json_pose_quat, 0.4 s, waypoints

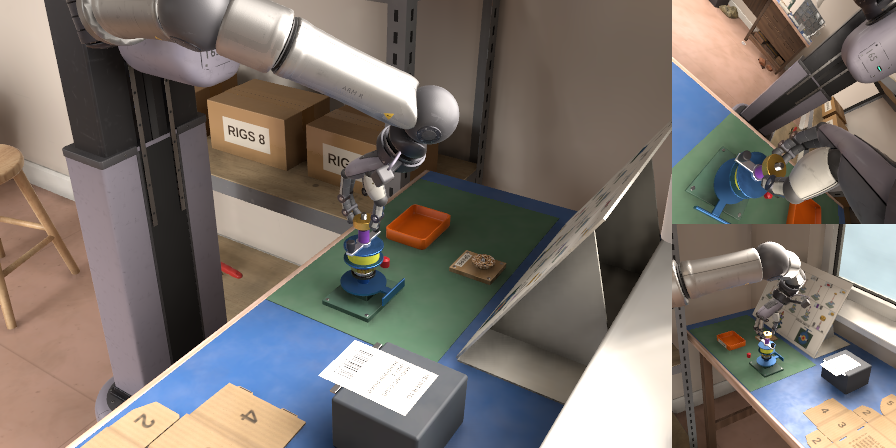R 447 -81 136, 1 0 -100, -99 17 0, 22, tips 13 21 104, 20 55 106, 5 56 106, -9 36 46. Base. Camera 932 -831 652, -50 70 -51, 82 57 -1
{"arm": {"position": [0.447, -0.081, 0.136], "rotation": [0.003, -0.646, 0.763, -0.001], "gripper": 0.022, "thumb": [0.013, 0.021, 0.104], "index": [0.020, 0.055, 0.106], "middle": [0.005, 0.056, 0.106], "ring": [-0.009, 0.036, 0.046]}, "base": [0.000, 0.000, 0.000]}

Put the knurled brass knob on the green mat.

{"arm": {"position": [0.447, -0.081, 0.141], "rotation": [0.000, -0.774, 0.633, -0.003], "gripper": 0.008, "thumb": [0.014, 0.036, 0.100], "index": [0.019, 0.047, 0.104], "middle": [0.004, 0.046, 0.102]}}
